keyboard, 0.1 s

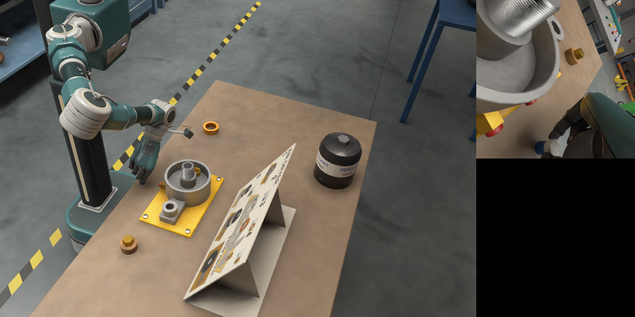R -248 1022 990, -35 94 2, -6 0 -100, 8, tips 15 29 124, 16 59 126, 7 44 67, -10 40 60, -21 39 53. Base. Camera 1053, 4 68 73, 100 -6 0

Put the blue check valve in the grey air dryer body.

> r11 q1 x8 middle 0 0 -1
